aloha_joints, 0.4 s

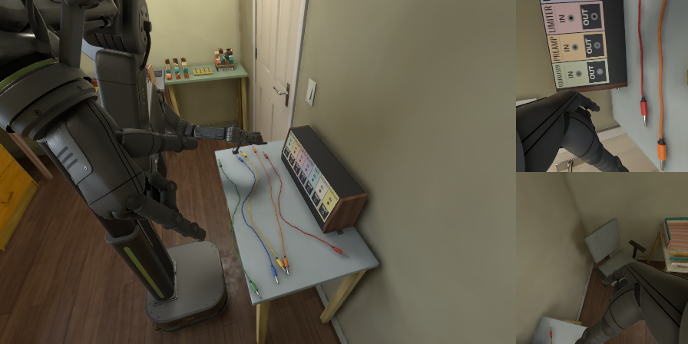R joints 166 -11 79 97 46 81 -162, 222 -511 676, 69 26 -67, -9 -90 -44, 61, tips 13 -11 103, 13 89 104, 5 37 63, -9 33 56, -18 32 51. L joints 11 34 -31 110 -17 -70 3, 528 282 120, 30 69 -65, -92 38 -2, 61, tips 13 11 103, 13 -89 104, 5 -36 63, -8 -33 56, -18 -32 50. Torso joints 812. Base. Camera 238 -688 851, 21 70 -68, 96 -28 1
[0.196, 0.588, -0.547, 1.919, -0.300, -1.216, 0.059, 0.75, 0.013, 0.011, 0.103, 0.013, -0.089, 0.104, 0.005, -0.036, 0.063, -0.008, -0.033, 0.056, -0.018, -0.032, 0.050, 2.898, -0.186, 1.386, 1.691, 0.796, 1.409, -2.834, 0.75, 0.013, -0.011, 0.103, 0.013, 0.089, 0.104, 0.005, 0.037, 0.063, -0.009, 0.033, 0.056, -0.018, 0.032, 0.051, 0.812, 0.000, 0.000, 0.000]

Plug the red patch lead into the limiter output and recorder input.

[0.189, 0.585, -0.549, 1.918, -0.312, -1.227, 0.043, 0.75, 0.013, 0.010, 0.103, 0.013, -0.089, 0.104, 0.005, -0.036, 0.063, -0.009, -0.033, 0.056, -0.018, -0.033, 0.050, 2.898, -0.186, 1.386, 1.692, 0.796, 1.409, -2.834, 0.75, 0.013, -0.010, 0.103, 0.014, 0.089, 0.104, 0.005, 0.036, 0.063, -0.009, 0.033, 0.056, -0.018, 0.032, 0.051, 0.812, 0.000, 0.000, 0.000]
